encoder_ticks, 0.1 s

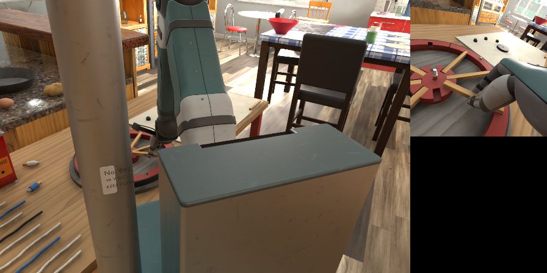R joints 3 32 133 -29 34, 551 9 50, 22 33 -92, 87 -49 3, 2, tips 16 34 124, 16 56 126, 7 45 63. Torso joints 635. Base. Camera -325 177 617, 80 -34 -49, -36 -93 5
2078,2416,3558,1713,2434,2,16,34,124,16,56,126,7,45,63,635,0,0,2048

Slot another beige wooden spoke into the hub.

2078,2420,3558,1709,2434,0,17,41,122,17,49,124,7,45,64,635,0,0,2048
